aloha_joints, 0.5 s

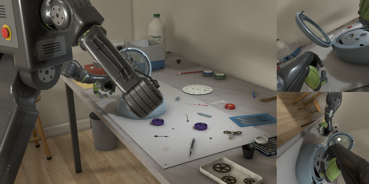R joints 1 49 -37 135 16 -53 -14, 368 -150 95, 50 -17 -85, 42 90 7, 2, tips 17 34 107, 19 60 108, 6 44 74, -9 41 66, -21 39 60. L joints 46 40 -94 109 -13 -45 95, 434 43 25, 22 -29 -93, -91 29 -31, 3, tips 17 -34 107, 18 -60 107, 6 -43 74, -10 -40 66, -21 -39 59. Torso joints 446. Base. Camera -620 -997 554, 73 60 -33, 62 -78 -4
[0.810, 0.700, -1.648, 1.897, -0.234, -0.793, 1.667, 0.03, 0.017, -0.034, 0.107, 0.018, -0.060, 0.107, 0.006, -0.043, 0.074, -0.010, -0.040, 0.066, -0.021, -0.039, 0.059, 0.019, 0.851, -0.650, 2.351, 0.272, -0.924, -0.237, 0.03, 0.017, 0.034, 0.107, 0.019, 0.060, 0.108, 0.006, 0.044, 0.074, -0.009, 0.041, 0.066, -0.021, 0.039, 0.060, 0.446, 0.000, 0.000, 0.000]

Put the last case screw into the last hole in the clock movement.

[0.810, 0.700, -1.648, 1.897, -0.233, -0.793, 1.666, 0.03, 0.017, -0.034, 0.107, 0.018, -0.060, 0.107, 0.006, -0.043, 0.073, -0.010, -0.040, 0.066, -0.021, -0.039, 0.059, -0.106, 0.952, -0.437, 2.342, 0.428, -0.897, 0.022, 0.03, 0.017, 0.034, 0.107, 0.018, 0.060, 0.108, 0.006, 0.044, 0.074, -0.009, 0.041, 0.066, -0.021, 0.039, 0.060, 0.446, 0.000, 0.000, 0.000]
